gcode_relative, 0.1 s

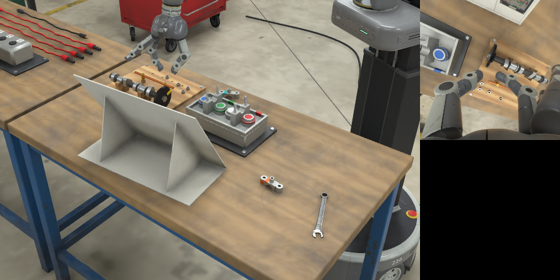R 680 -243 965, 17 6 -98, 72 -69 8, 26, tips 0 -27 175, 30 124 157, 0 22 177, -30 124 158. Base. Camera 1258 1239 1803, -36 -73 -58, -89 45 -1

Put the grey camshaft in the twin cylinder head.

G91 G1 X-0.2 Y0.7 Z-4.4 A1.1 B-1.5 C-3.7 S27.7
